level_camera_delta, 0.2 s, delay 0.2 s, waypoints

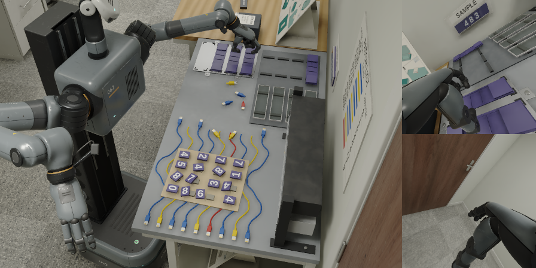R -299 983 615, -1 100 0, 31 0 -95, 96, tips 17 -13 122, 29 106 123, 6 107 125, -18 107 121. L 183 1245 1655, 0 100 -6, -100 0 3, 30, tips 17 -15 108, 27 -78 109, 6 -43 74, -13 -40 66. Base. Camera 1296, -1 73 68, 100 1 0

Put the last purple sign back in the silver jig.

R500500500500499500500 L611499472497500500501t499500500i500500500m500500500r500500500 B500500500
